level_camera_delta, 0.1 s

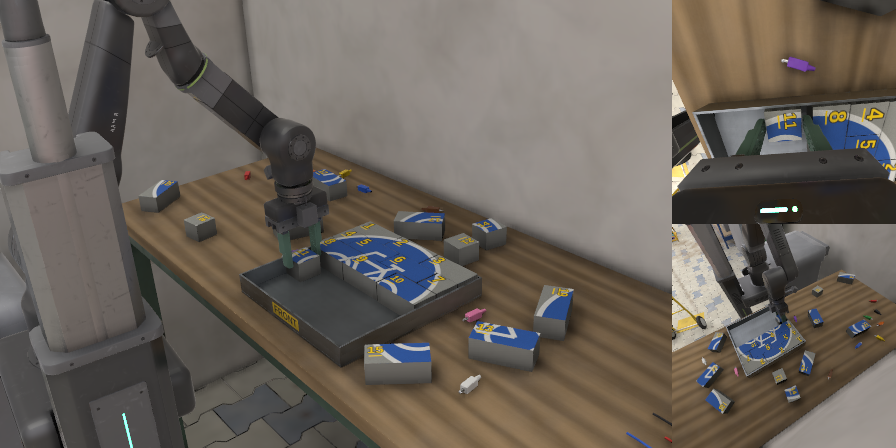R -112 660 1246, 1 100 1, 80 -1 60, 53. Camera 1555, -3 43 90, 100 7 0

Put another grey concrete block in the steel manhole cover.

R498494499509500488500
